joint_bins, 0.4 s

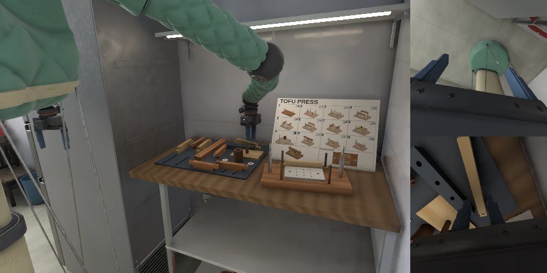R joints 53 43 -70 60 70 -71 -40, 880 -500 864, 0 0 -100, 82 -57 0, 30. L joints 24 61 -70 140 41 -86 74, 367 229 965, 0 0 -100, 0 -100 0, 110. Torso joints 946. Base. Camera -425 -631 1265, 92 27 -28, 26 -96 -5

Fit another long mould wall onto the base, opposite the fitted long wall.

127 125 128 123 127 131 126 70 128 128 128 128 128 128 128 255 128 128 128 128
